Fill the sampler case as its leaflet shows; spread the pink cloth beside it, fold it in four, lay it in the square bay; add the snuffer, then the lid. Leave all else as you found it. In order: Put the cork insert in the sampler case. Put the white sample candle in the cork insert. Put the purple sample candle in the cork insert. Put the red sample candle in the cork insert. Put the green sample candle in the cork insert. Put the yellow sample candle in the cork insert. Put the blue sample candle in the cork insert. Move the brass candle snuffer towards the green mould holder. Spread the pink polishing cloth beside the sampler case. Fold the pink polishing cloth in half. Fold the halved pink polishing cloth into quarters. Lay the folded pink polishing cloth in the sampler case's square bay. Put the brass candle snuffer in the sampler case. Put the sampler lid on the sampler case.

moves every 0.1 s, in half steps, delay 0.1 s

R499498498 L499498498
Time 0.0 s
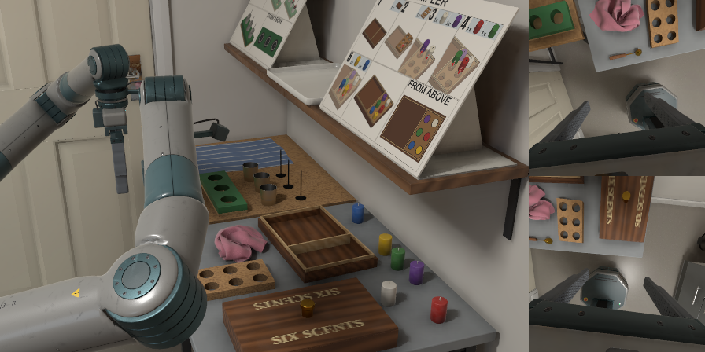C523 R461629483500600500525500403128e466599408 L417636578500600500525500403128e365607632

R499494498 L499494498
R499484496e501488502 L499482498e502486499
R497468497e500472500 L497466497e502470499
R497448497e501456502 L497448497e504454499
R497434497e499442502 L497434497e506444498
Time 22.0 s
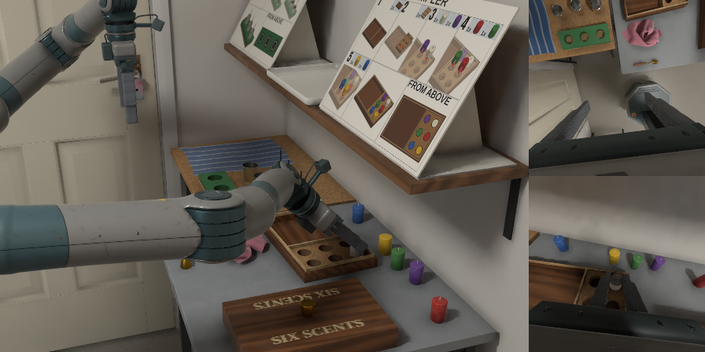C523 R552670564567569526536500407028e478607467 L419606607500600500530500405128e363577658

R497504497500500500510
hold
hold
hold
hold
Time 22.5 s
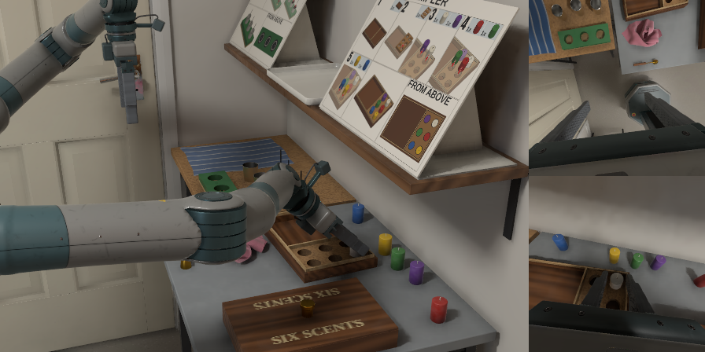C523 R551671563567569526536500407043e478607467 L419606607500600500530500405128e363577658

hold
hold
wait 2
R495484497
R496468493
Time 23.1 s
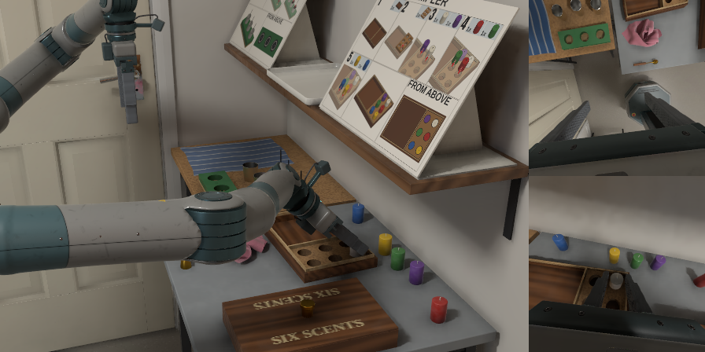C523 R551671563567569526536500407038e478607467 L419606607500600500530500405128e363577658

R509456474
R529454452501500498500
R555464431503500495500
R572476418502500493500
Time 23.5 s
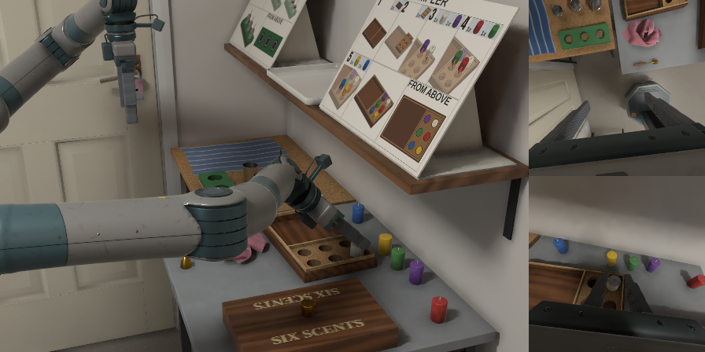C523 R553666561568569526536500407038e479604463 L419606608500600500530500405128e363577658

R582486413502500493500
R583490415502500493500
R571492424502500493500
R557492439503500495500
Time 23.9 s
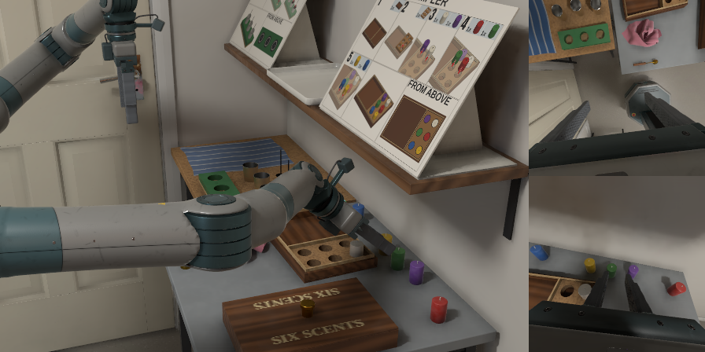C523 R565663548570566527536500407038e480603454 L419606607500600500530500405128e363577658

R534494461
R518496476
R507498489
hold
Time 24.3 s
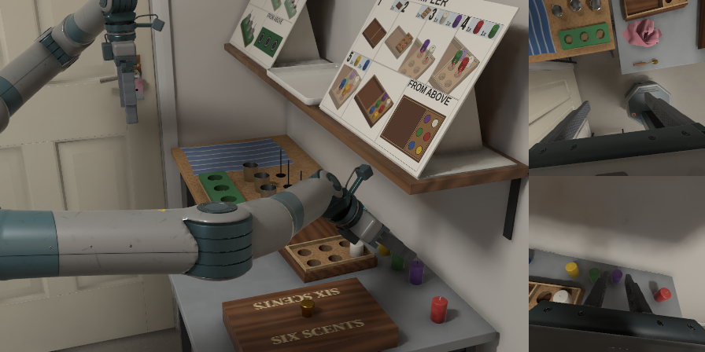C523 R573662540571565528536500407038e481604450 L419606607500600500530500405128e363577658

hold
hold
R506506500500500500514
R518516505
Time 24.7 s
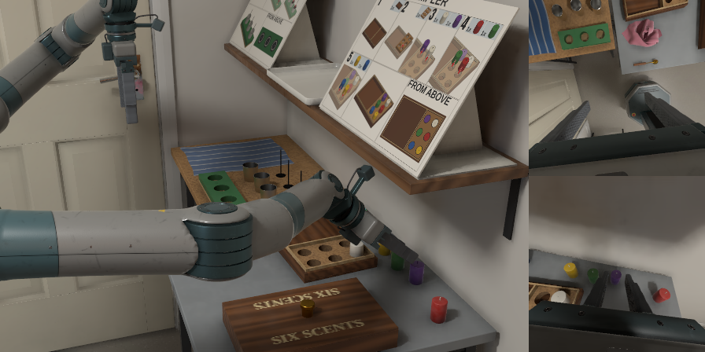C523 R573662540571564528536500407038e481604449 L419606607500600500530500405128e363577658

R534534509
R543544512
R539546511
R528538508501500498500
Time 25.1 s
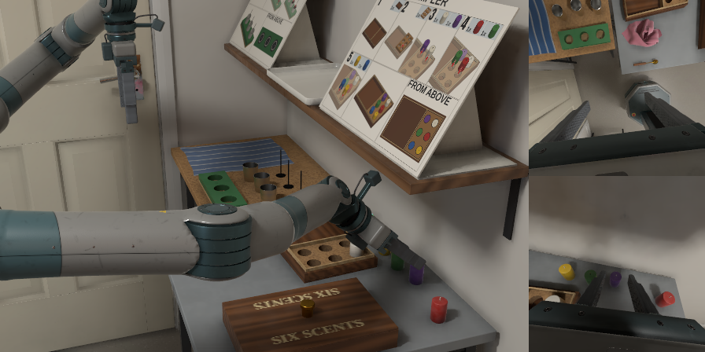C523 R578667541571565528536500407052e480607455 L419606607500600500530500405128e363577658

R514524504
hold
hold
hold
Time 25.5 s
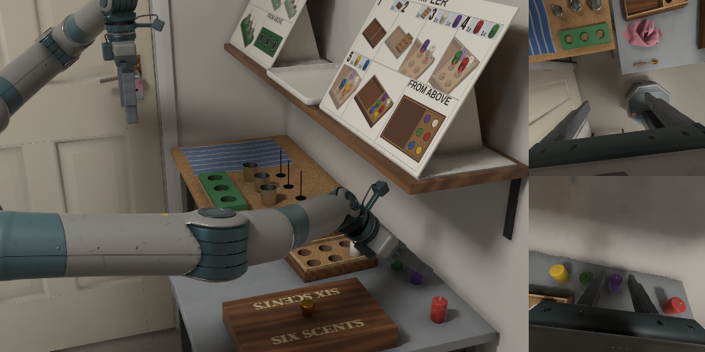C523 R581672543571564528537500407052e479611460 L419606607500600500530500405128e363577658

hold
R499498496500500500470
hold
hold
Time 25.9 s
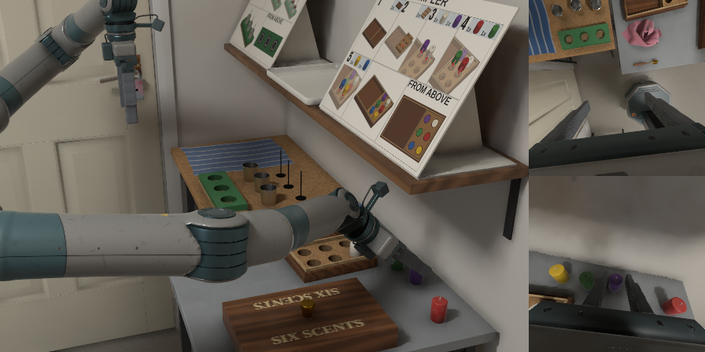C523 R581672543572564528537500407029e479611460 L419606607500600500530500405128e363577658

hold
hold
R497498497500500500492
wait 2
R491480498
R482458501
R456432513
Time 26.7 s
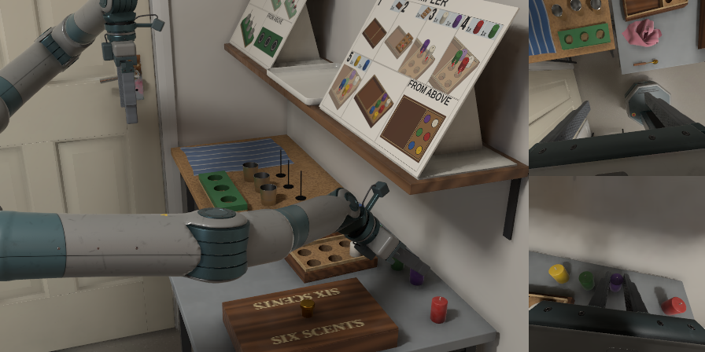C523 R581672543571564528537500407029e479611460 L419606607500600500530500405128e363577658

R427416528
R404412541
R393420553
R387442567
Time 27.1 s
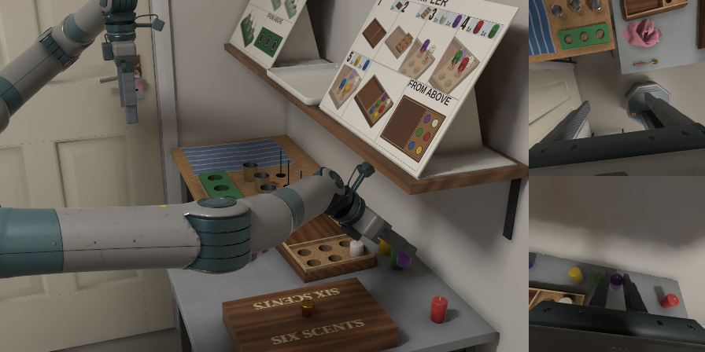C523 R572661546572564528536500407029e480603455 L419606607500600500530500405128e363577658

R389464581
R398494597
R411516608
R432534602
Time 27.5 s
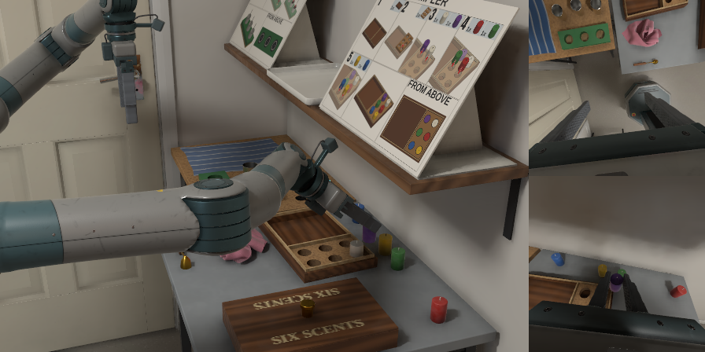C523 R555654558572564528537500407029e480598459 L419606607500600500530500405128e363577658

R452542585
R472532554
R487520527
hold
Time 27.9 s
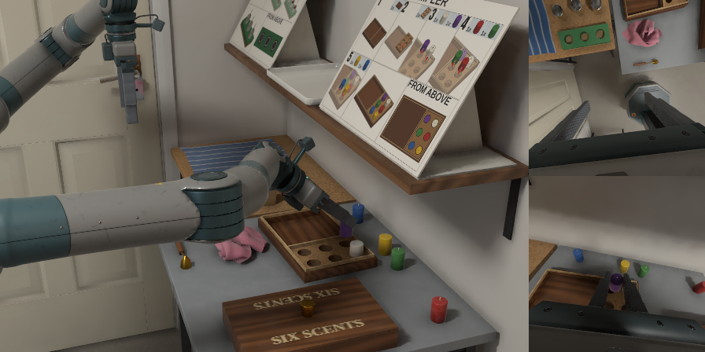C523 R546660573571564528536500407029e477602473 L419606608500600500530500405128e363577658

hold
R498500499
hold
hold
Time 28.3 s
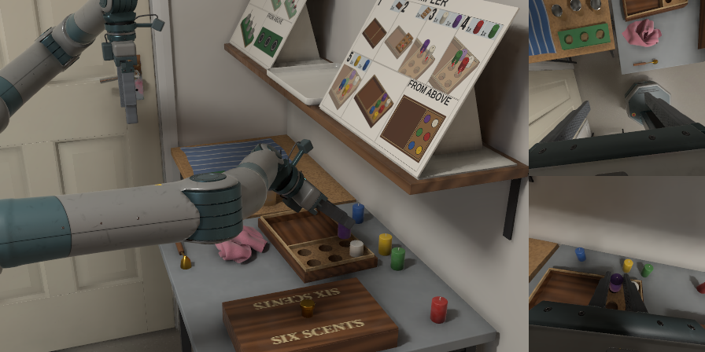C523 R546661574571564528537500407029e476603474 L419606607500600500530500405128e363577658

hold
hold
R500504500491500505500
R502510501483500511500
R504518505474500516500
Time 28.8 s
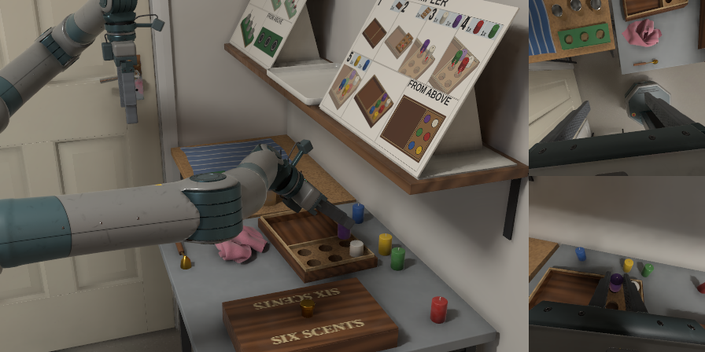C523 R546661575571565528537499407029e476603475 L419606607500600500530500405128e363577658

R504524507470500517500
R502524508477500513500
R502520506489500505500
R500514500507500496500
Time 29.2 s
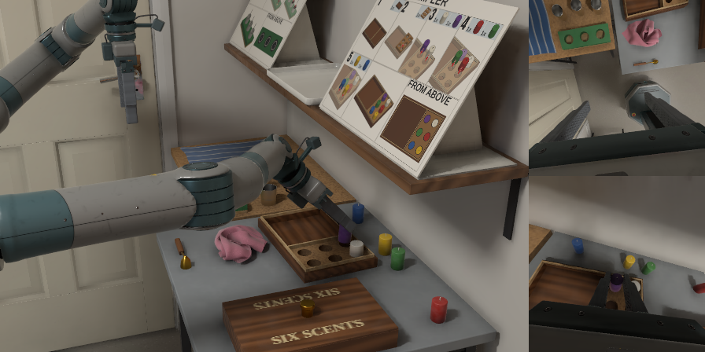C523 R547665576565574517537489408029e472602486 L419606608500600500530500405128e363577658

R499508496519500488500
R497508490526500484500
R495510489528500483500
R493516490522500489500
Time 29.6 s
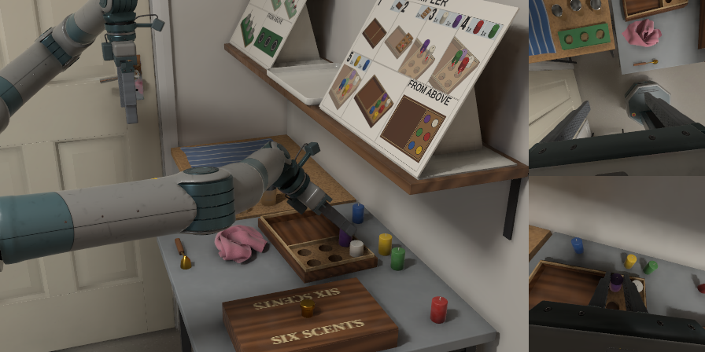C523 R547667576568570521537493407029e473604482 L419606607500600500530500405128e363577658

R492520494
R494514495
hold
hold
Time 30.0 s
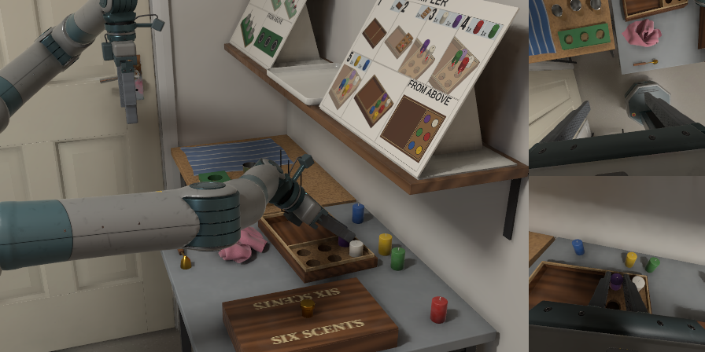C523 R546670575571564528536500407029e475607476 L419606607500600500530500405128e363577658

hold
hold
hold
R497498497500500500514
R498498499500500500510
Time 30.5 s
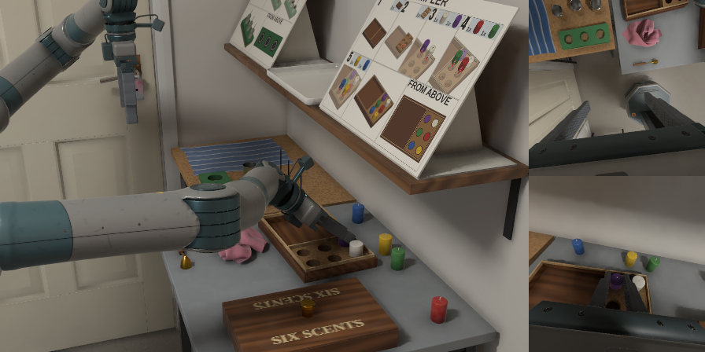C523 R546671575571564528536500407034e475608476 L419606607500600500530500405128e363577658

hold
R499498498
hold
hold
R494478493
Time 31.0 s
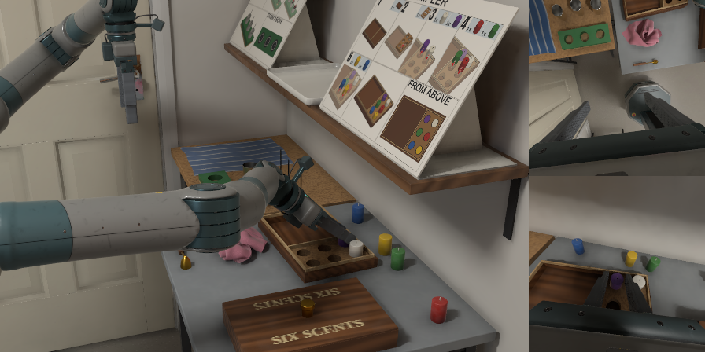C523 R546671575571564528536500407039e475608476 L419606607500600500530500405128e363577658

R492460486
R505452455
R522458420501500502500
R543472387499500502500
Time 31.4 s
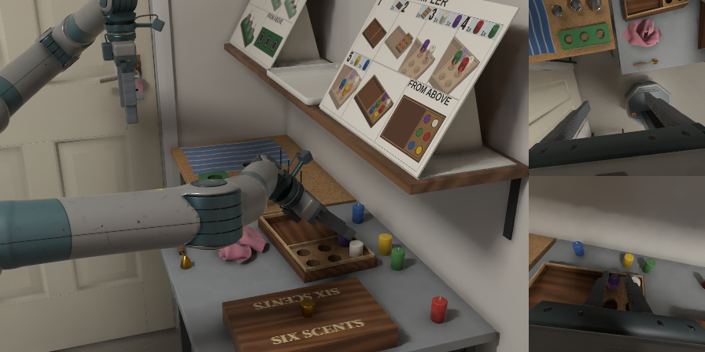C523 R546666572571564528536500407039e476605473 L419606608500600500530500405128e363577658

R554484373499500504500
R559490368
R560494365499500504500
R560494365
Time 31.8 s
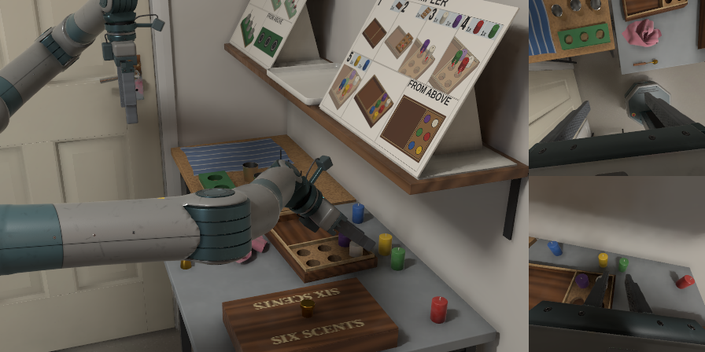C523 R555663552570566528536500407039e480601457 L419606607500600500530500405128e363577658

R559496363497500505500
R559496363
R561496363
R560494365499500504500
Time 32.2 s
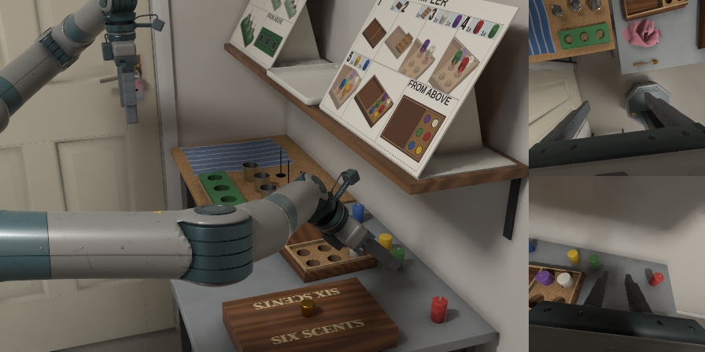C523 R565663531569568527537500407039e481600440 L419606607500600500530500405128e363577658

R559494370
R550494387
R540496409499500502500
R524496441
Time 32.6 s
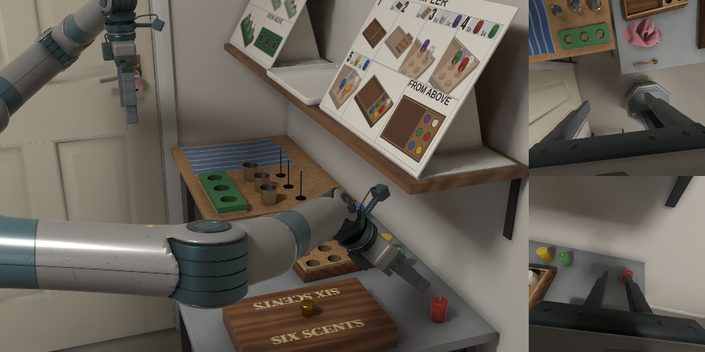C523 R574662512567569527537500407039e480599426 L419606607500600500530500405128e363577658

R512498469
R504498486
hold
hold
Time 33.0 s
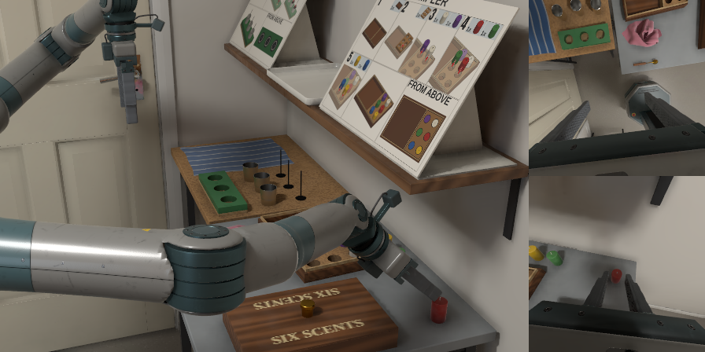C523 R576662506567569527537500407039e479599422 L419606607500600500530500405128e363577658

hold
R508508500500500500514
R518518505
R533534511
R541544513
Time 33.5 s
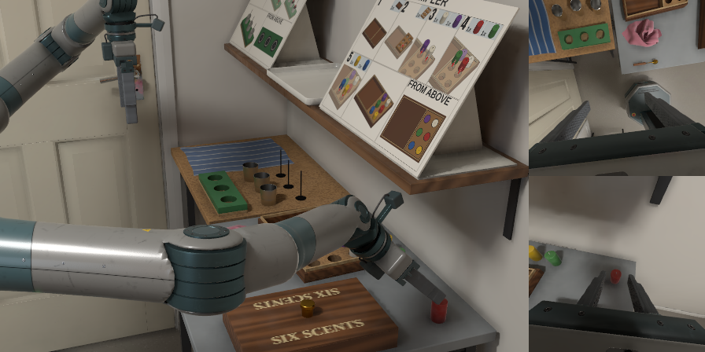C523 R578664506567570526537500407053e479600423 L419606607500600500530500405128e363577658

R537546512
R527540507
R514524504
hold
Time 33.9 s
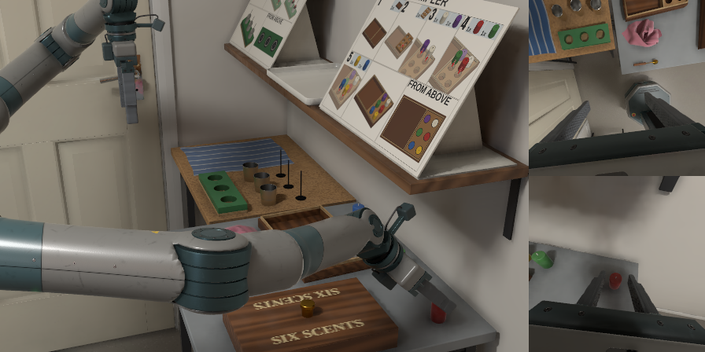C523 R583670508567570526537500407053e480605431 L419606607500600500530500405128e363577658

hold
hold
hold
R498498499500500500470
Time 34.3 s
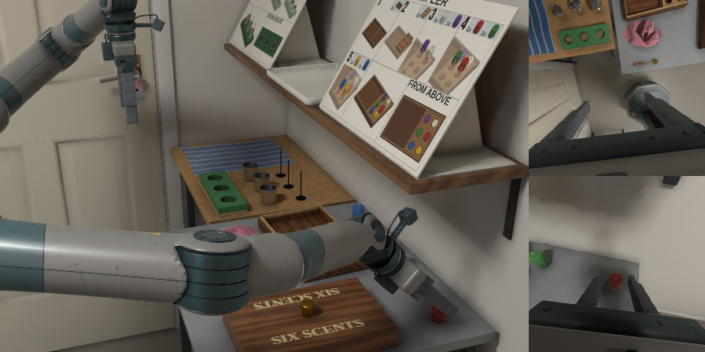C523 R585672509567570526537500407053e480606432 L419606607500600500530500405128e363577658

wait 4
R498498499500500500492
hold
hold
R496482499
R489466503
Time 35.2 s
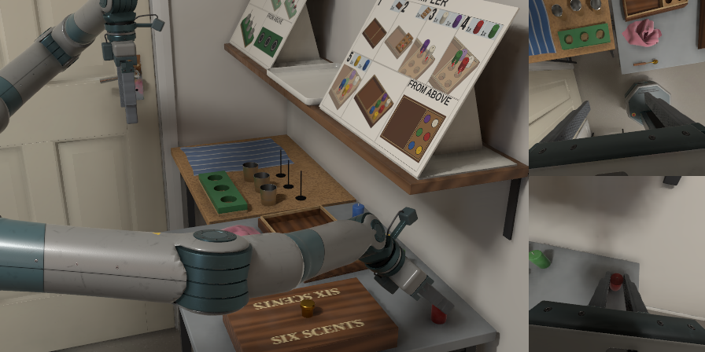C523 R585672509567570526537500407028e480606432 L419606607500600500530500405128e363577658

R470446524
R450438548
R429442571
R419450585
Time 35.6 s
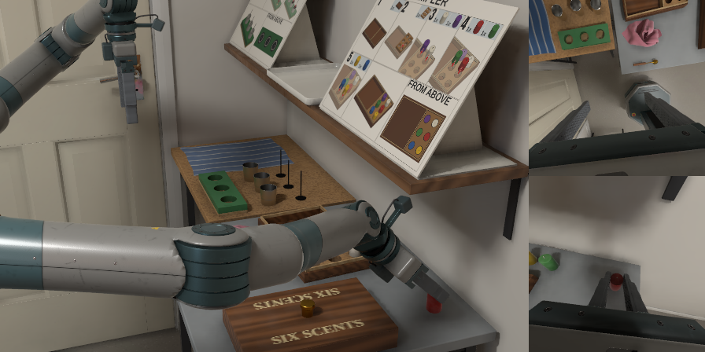C523 R581666512567570526537500407028e480602431 L419606607500600500530500405128e363577658

R412466591
R409478594
R409488594
R408494596
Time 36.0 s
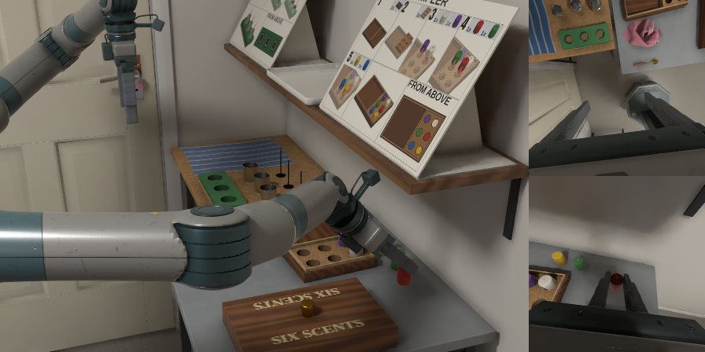C523 R568660526567570526537500407028e481597435 L419606607500600500530500405128e363577658

R408496598
R406498599
R408498596
R409498594
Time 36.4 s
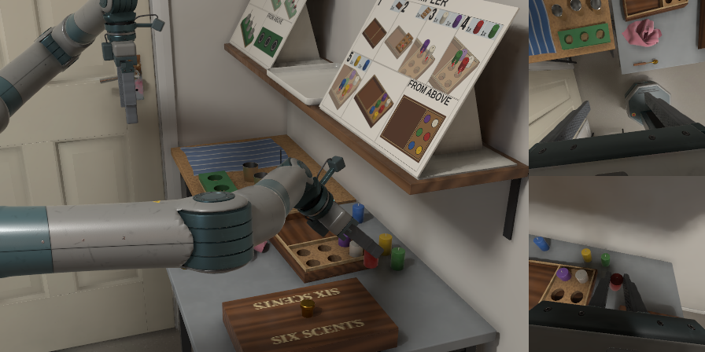C523 R554659542567570526537500407028e481597444 L419606607500600500530500405128e363577658

R420502582
R436508565
R460510539
hold
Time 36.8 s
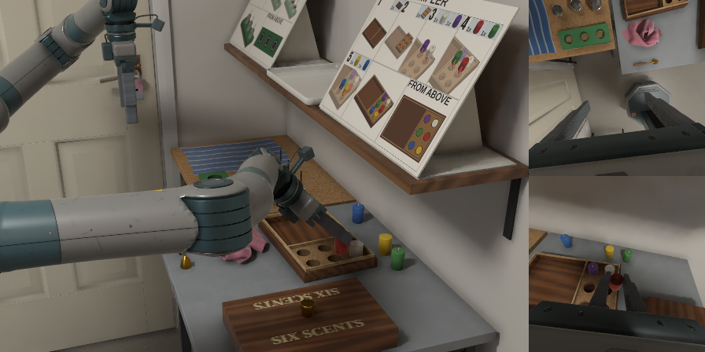C523 R541660556567570526537500407028e480597455 L419606608500600500530500405128e363577658

R491504505
hold
R498500499
hold
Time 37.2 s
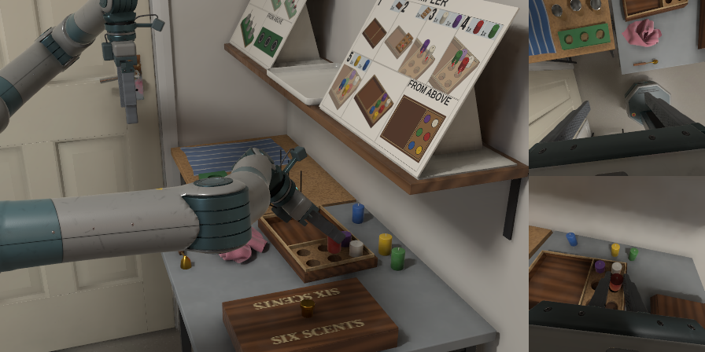C523 R538661558567570526537500407028e480597458 L419606607500600500530500405128e363577658

hold
hold
R501504496505500509500
R503512495508500519500
R505520494509500531500
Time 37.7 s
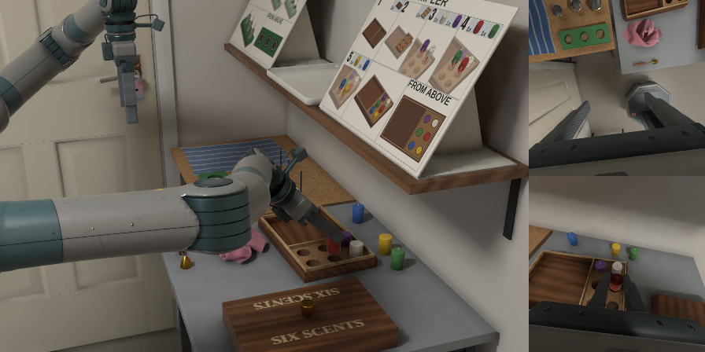C523 R538662558565571527537501407028e480598458 L419606607500600500530500405128e363577658

R505526496510500534500
R505522496
R505518496505500511500
R501512498500500492500
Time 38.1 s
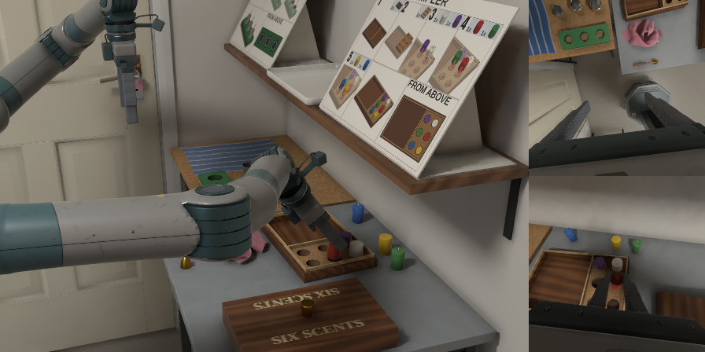C523 R539666558553579530535511407028e480600456 L419606607500600500530500405128e363577658

R498510499494500479500
R494510500491500471500
R490512501491500469500
R490516501493500477500
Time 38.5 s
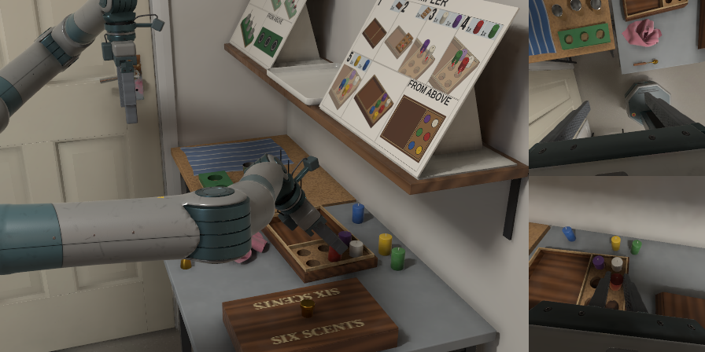C523 R539668558561574528536505407028e480601457 L418606607500600500530500405128e363577658

R491518498
R495514497
hold
hold
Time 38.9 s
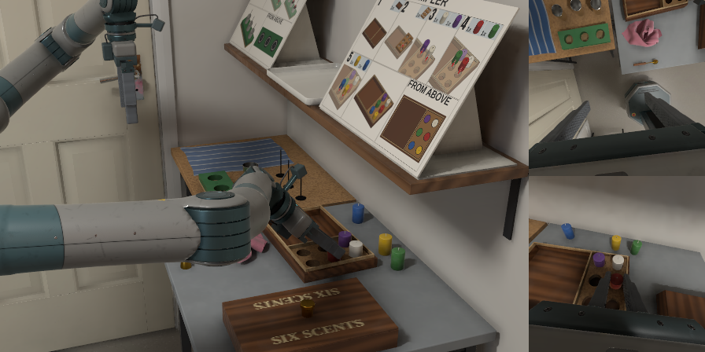C523 R538671558567569527537500407028e480603458 L419606607500600500530500405128e363577658

hold
R498498499500500500514
R498498499500500500510
hold
hold
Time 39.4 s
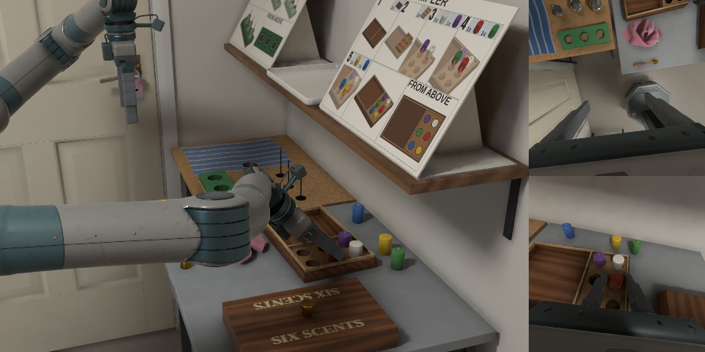C523 R538671558567569526537500407038e480604458 L419606607500600500530500405128e363577658

hold
hold
R494480495
R498462492
R530452489501500498500
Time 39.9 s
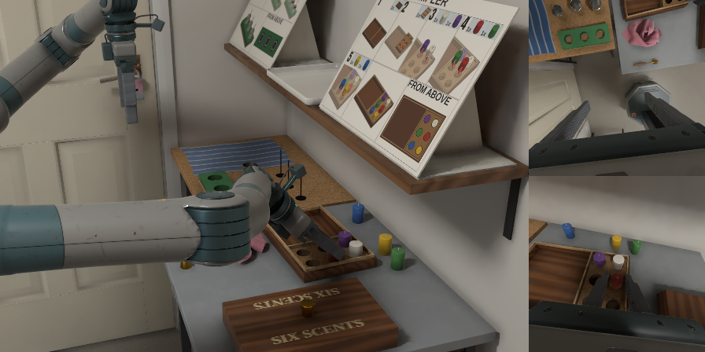C523 R538670558567569526537500407038e480603458 L419606607500600500530500405128e363577658

R573454486503500495500
R612468483502500493500
R630478482503500491500
R621486485503500491500
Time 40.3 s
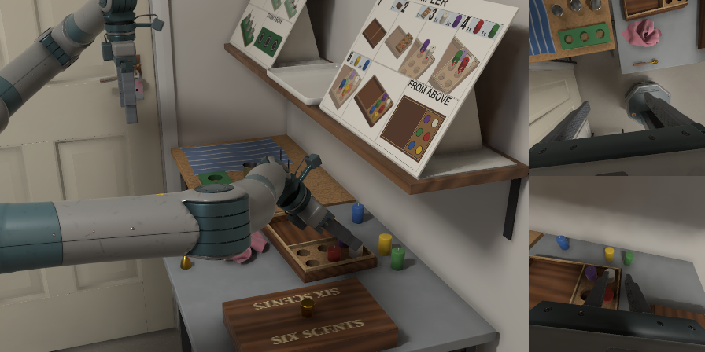C523 R549664556569568527537500407038e480600458 L419606607500600500530500405128e363577658

R600490487
R564492491503500495500
R536494494
hold
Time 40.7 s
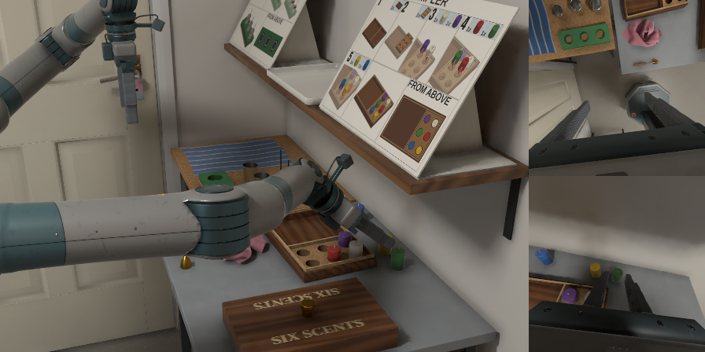C523 R565662555571565528537500407038e479602461 L419606607500600500530500405128e363577658

hold
hold
R499498498
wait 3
R507506502499500498514
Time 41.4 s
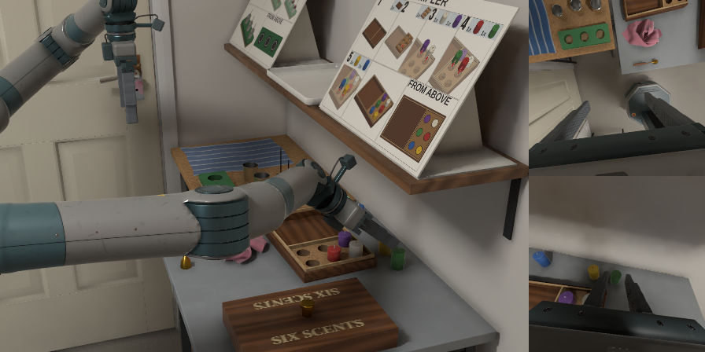C523 R566662555571565528537500407038e479602461 L419606607500600500530500405128e363577658

R516518506
R531534512
R540544515
R537546512
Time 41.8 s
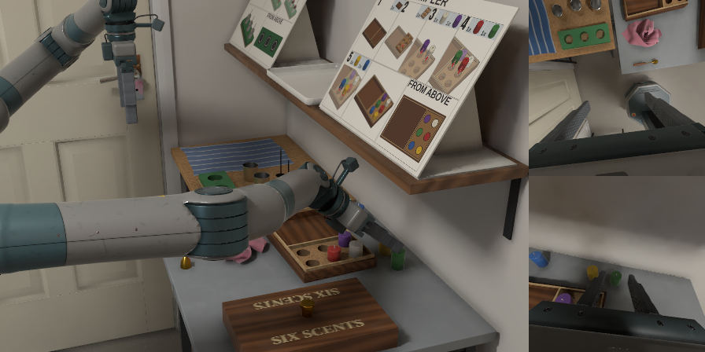C523 R568665556571564528537500407052e479604464 L419606607500600500530500405128e363577658

R526540509
R513524502
hold
hold
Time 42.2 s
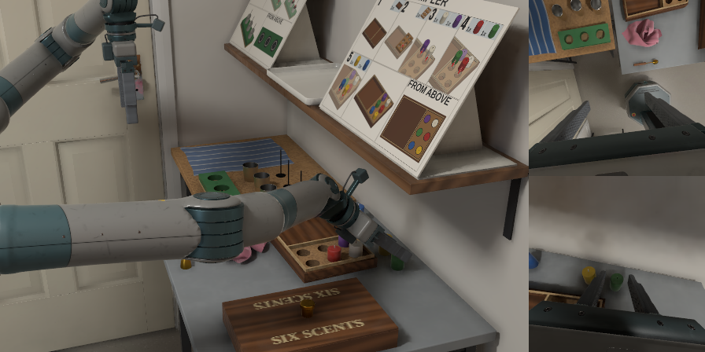C523 R574672558571564528537500407052e477610471 L419606608500600500530500405128e363577658

hold
hold
R498498499500500500470
hold
hold
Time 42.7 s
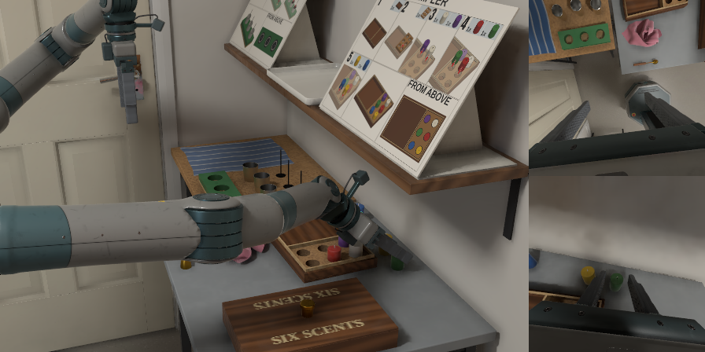C523 R574672558572564528537500407052e476610472 L419606607500600500530500405128e363577658

hold
hold
R497496497500500500492
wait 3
R497482497
R489466497
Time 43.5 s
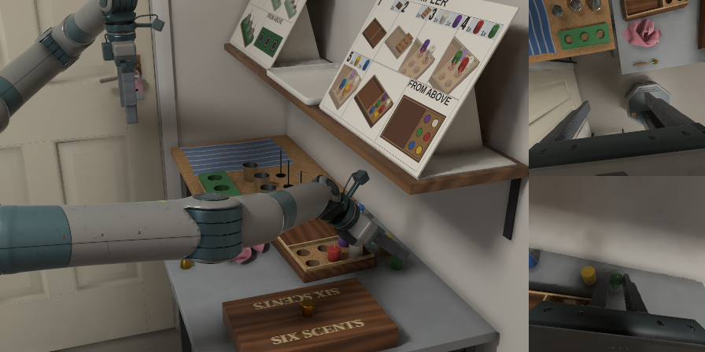C523 R574672558571564528537499407028e476610472 L419606607500600500530500405128e363577658

R468442503
R441430511
R416426519
R399432526
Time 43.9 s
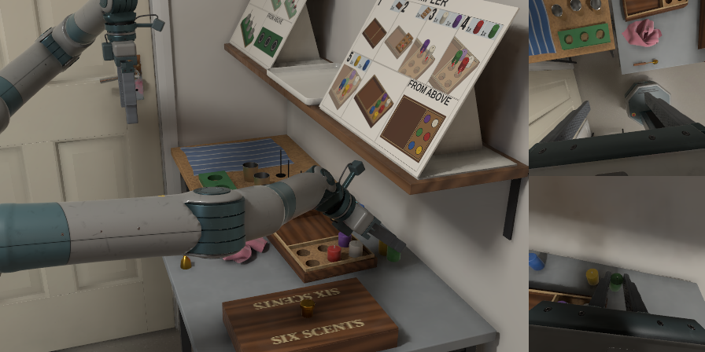C523 R570666559572564528537500407028e478605468 L419606607500600500530500405128e363577658

R388450531
R381472534501500502500
R377494535
R379510534
